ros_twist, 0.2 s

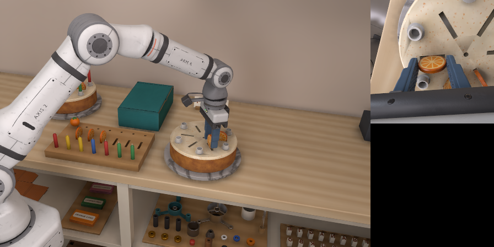R 544 -388 105, -1 0 -100, 75 66 0, 42. Base. Camera -398 -674 752, 80 32 -52, 39 -92 4

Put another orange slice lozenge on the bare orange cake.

twist: {linear: {x: 0.000, y: 0.000, z: -0.025}, angular: {x: 0.00, y: 0.00, z: 0.00}}
gripper: {position: 0.042}
cmd_vel: {linear: {x: 0.000, y: 0.000}, angular: {z: 0.00}}
